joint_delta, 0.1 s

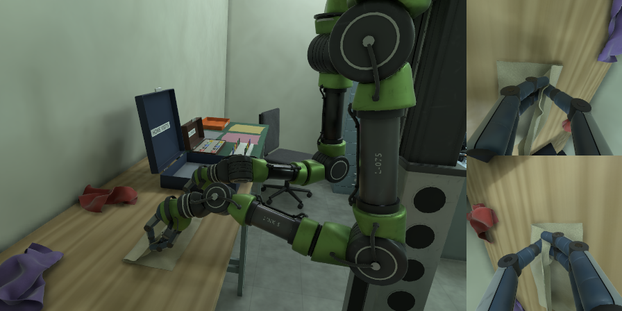R joints -32 -14 114 -55 -49 -128, 501 -103 884, 51 -15 -85, -85 5 -52, 0, tips 0 -2 144, 12 3 147, -12 4 147. L joints -16 -17 116 -33 -33 -140, 517 145 883, 52 -4 -85, 85 10 52, 0, tips 0 3 145, 12 -1 145, -12 -4 146. Torso joints 648. Base. Camera 209 767 1356, 16 -94 -31, -98 -18 5

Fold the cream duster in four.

R492478497471519545500t500528481i500475486m500475485 L489483492446521551500t500471480i500522487m500524486 B500500500
